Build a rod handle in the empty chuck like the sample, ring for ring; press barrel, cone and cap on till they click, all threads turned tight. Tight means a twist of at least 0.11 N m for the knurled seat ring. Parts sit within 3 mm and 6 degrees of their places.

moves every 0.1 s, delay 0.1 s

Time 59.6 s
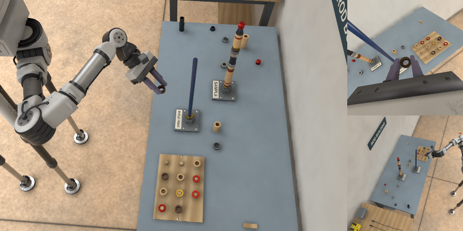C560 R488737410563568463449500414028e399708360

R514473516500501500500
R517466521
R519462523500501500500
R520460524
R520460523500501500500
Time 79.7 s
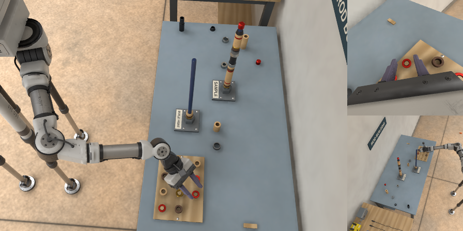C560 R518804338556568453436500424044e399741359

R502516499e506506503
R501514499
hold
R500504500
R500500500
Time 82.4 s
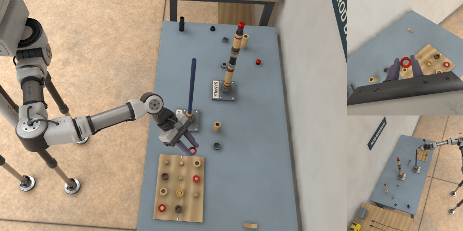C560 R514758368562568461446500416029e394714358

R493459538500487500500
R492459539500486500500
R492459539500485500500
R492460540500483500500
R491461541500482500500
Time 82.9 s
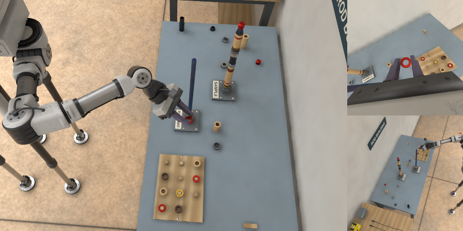C560 R510739386569568476467500406029e390704359

R491461541500481500500
R491460541500480500500
R491460541500480500500
R491461541500480500500
R492462540500481500500
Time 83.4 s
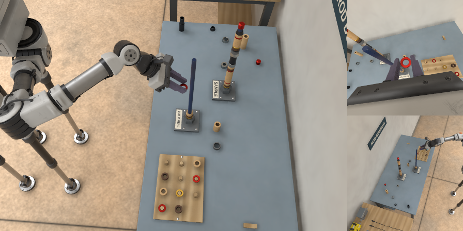C560 R506717409573568503504500400029e388699360

R496466535500484500500
R501471528500487500500
R508479518500492500500
R512487510
R509494504
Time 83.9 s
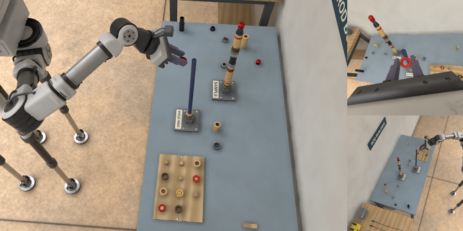C560 R508706419572568514519500402029e395695363

R504498501
hold
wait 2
R507500501
R514500502
R518500504
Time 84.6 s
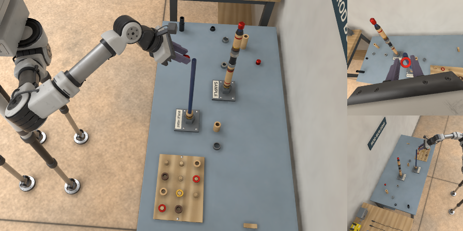C560 R510706419572568514519500402029e398695364

R516500504
R510502502
R504505500
R501508500
R500510500
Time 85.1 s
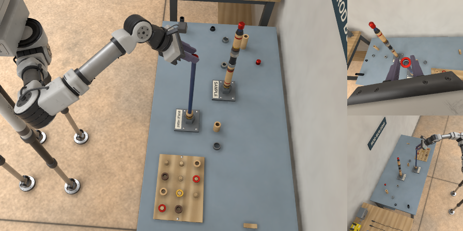C560 R516708420572568514519500402029e402695366

R500515500
R500522500
R500535500
R501545500
R501553501
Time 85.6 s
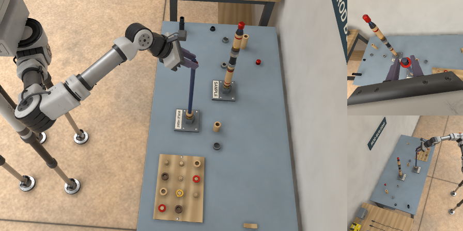C560 R516721420572568514519500402029e401701363

R501555502
R500556502
R501555501
R501555500
R501556501
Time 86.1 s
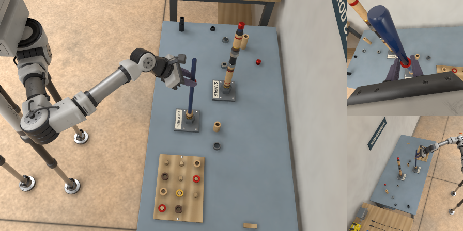C560 R516746421572568514519500402029e402714360

R500556501
R500556501
R501555500
R501555501e502532501
R501552501e500530501
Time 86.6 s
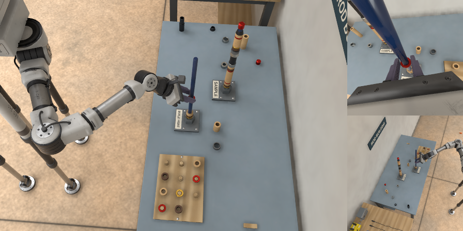C560 R516774422572568514519500402029e403731360

R500548501e501529503
R500536500
R500524501500500500517
R501511500
R500504501
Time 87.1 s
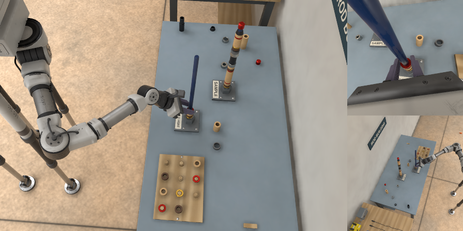C560 R516793422572568514519500402028e403741361

hold
hold
hold
hold
hold
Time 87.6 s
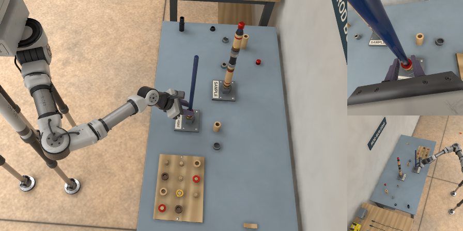C560 R516794423572568514520500402045e403742361

hold
hold
hold
hold
hold
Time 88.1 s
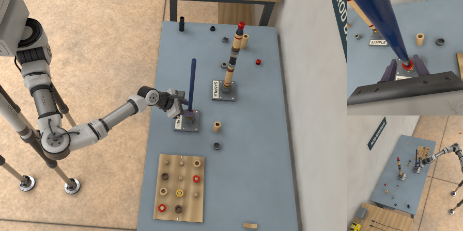C560 R516793423572568514520500402045e403742361

R494497498
R486494497
R476490495
R471487497
R475486505e484489494
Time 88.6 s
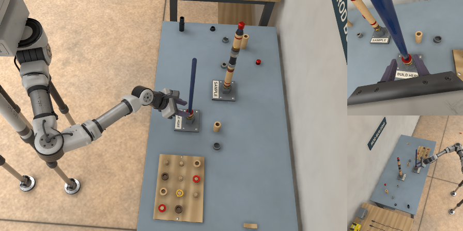C560 R508790421572568514519500402045e395740358

R484485517e498491498
R493484533500499501500
R498483544
R501482551500499500500
R501481553500499500500e542496516
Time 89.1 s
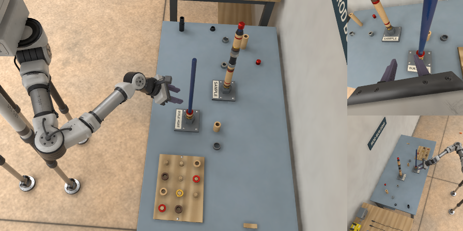C560 R504781438571568515520500402045e404738360

R501480554e545494520
R501479554500499500500e545491522
R501480554501499500500
R501480552
R500481550500499500500
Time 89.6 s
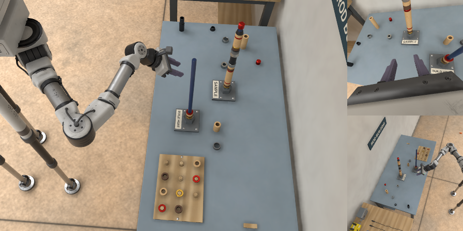C560 R505771464571568516522500402045e426734373

R500483546
R500487535500499500500
R501491523
R500495511
hold
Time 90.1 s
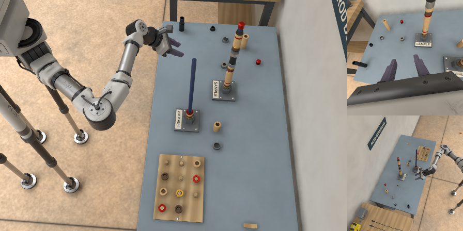C560 R505765480571568517523500403045e439731384

hold
hold
B501502500
B504509500
B507518500
B511527500
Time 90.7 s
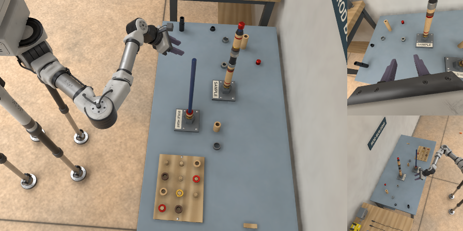C560 R507765482571568517523500403045e440731387

B514533500
B516537500
B517539500
B516538500
B514534500
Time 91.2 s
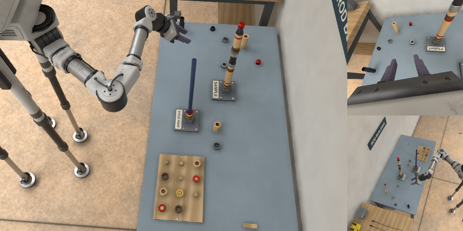C560 R515765501571568517523500403045e448731405

B511528500
B508519500
B504510500
hold
hold
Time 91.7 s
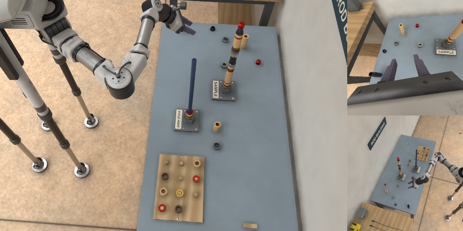C560 R519765509571568517523500403045e452731413

hold
hold
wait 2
R506502502500499500500
R515504504500498500500
R527507508500497500500
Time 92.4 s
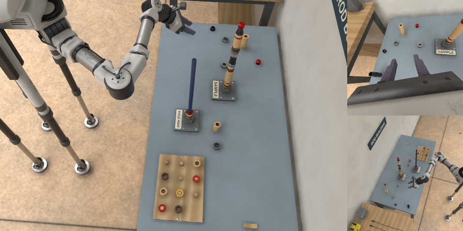C560 R521766510571568518524500403045e452732414

R537510512500495500500
R545512514500494500500
R549513515500494500500
R551513515500494499500
R552513516500494499500
